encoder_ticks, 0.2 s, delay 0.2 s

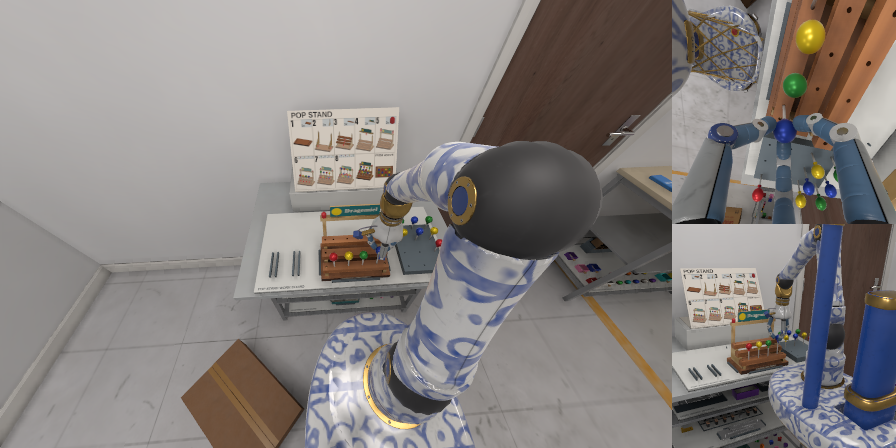R joints 12 8 8 128 1 44 10, 396 -20 150, 1 2 -100, 97 -26 0, 22, tips 0 -18 146, 18 10 146, -16 9 146. Torso joints 518. Base. Camera 17 146 738, 64 -4 -77, -7 -100 0
2180,2138,2134,3502,2054,2548,2167,22,0,-18,146,18,10,146,-16,9,146,518,0,0,2048

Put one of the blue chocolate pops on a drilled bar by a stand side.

2180,2143,2134,3505,2053,2540,2167,8,0,-9,142,5,3,139,-3,2,140,518,0,0,2048
